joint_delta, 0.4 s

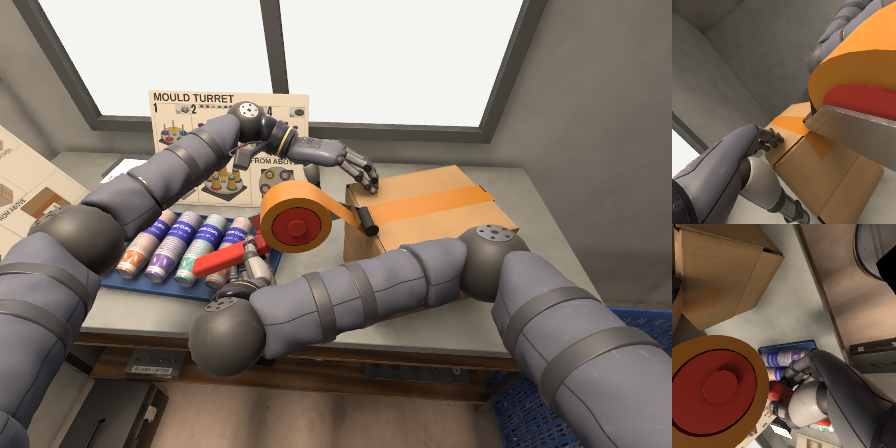R joints 72 -6 -94 109 19 -101 -99, 452 161 990, 93 38 -1, 6 -17 -98, 17, tips 17 29 125, 20 61 125, 4 63 126, -13 64 120, -27 63 109. L joints 72 24 -67 59 129 -72 -71, 596 17 991, -11 -46 -88, 7 88 -47, 96, tips 15 11 124, 21 -104 125, 4 -105 125, -12 -105 122, -28 -102 103. Torso joints 678. Base. Head 4 46. Camera 128 6 1391, 70 4 -72, 6 -100 0

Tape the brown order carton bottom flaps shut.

R429482484451422477421485t503531487i500493498m500492497r501494498l500496499 L503492486489486498508489t500500500i500500500m499520502r500500500l500499500 B500500500
